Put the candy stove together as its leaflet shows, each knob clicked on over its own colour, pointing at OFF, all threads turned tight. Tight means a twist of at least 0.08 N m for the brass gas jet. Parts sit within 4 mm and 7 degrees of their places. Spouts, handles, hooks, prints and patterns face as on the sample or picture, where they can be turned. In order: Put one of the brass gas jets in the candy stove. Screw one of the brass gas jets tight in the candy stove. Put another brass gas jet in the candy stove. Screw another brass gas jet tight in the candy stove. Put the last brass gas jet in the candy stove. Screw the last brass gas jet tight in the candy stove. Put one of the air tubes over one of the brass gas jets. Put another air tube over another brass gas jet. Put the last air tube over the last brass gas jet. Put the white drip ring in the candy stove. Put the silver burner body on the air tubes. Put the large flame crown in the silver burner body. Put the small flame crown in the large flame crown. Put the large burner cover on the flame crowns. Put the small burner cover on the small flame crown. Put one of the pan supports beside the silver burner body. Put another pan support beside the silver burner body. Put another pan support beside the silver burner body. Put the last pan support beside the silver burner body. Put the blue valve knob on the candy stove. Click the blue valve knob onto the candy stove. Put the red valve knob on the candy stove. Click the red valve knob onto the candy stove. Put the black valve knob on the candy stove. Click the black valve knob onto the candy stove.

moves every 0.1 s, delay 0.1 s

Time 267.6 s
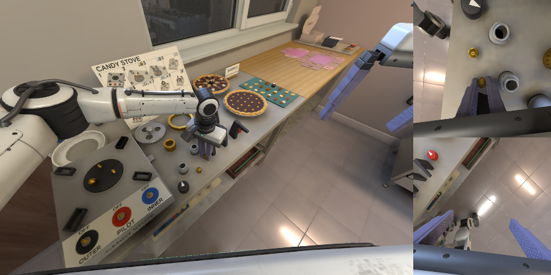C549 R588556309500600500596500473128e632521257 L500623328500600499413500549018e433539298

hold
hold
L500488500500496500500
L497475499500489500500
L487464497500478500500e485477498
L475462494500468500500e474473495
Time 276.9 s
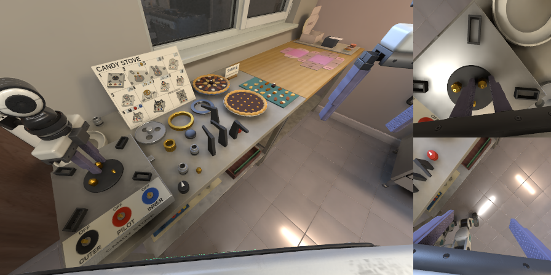C549 R588556309500600500596500473128e632521257 L410606308500600501475499597031e367531246

L501500500500445499500
L500500500499444500500
L500500500499445500500e501497502
L500500500500445500500
L500500500500445500500
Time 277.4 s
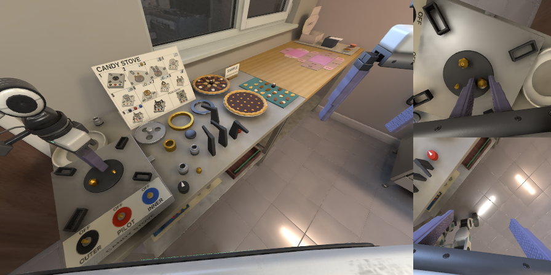C549 R588557309500600500596500473128e632521257 L410606308500600500404500527031e367531246

L500501499500445500500
L500500500500445500500
L500500500500445499500e500497499
L500500500500445499500
L500499500500445500500
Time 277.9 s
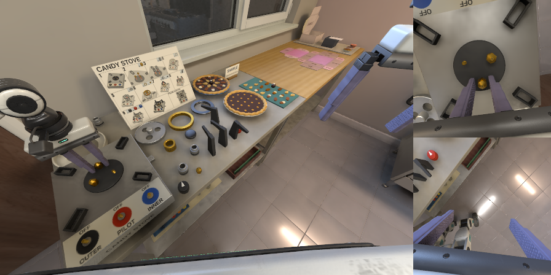C549 R588557309500600500596500473128e632521257 L410606308500600500428500430031e367531246

L500500500500450500500
L500500500500457500500
L500500500500472500500
hold
hold
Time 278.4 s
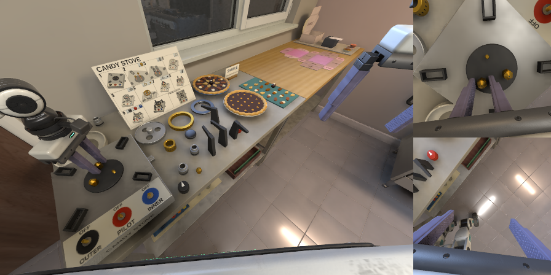C549 R588557309500600500596500473128e632521257 L410606308500600500503500400031e367531246

L500500500500500499469
hold
hold
hold
hold
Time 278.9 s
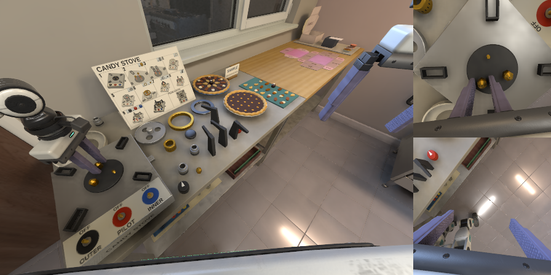C549 R588557309500600500596500473128e632521257 L410606308501600500505500400020e367532246

hold
L500500500500502500500
L500500500500516501500
L500500500500534501500e501497502
L500500500500546500500
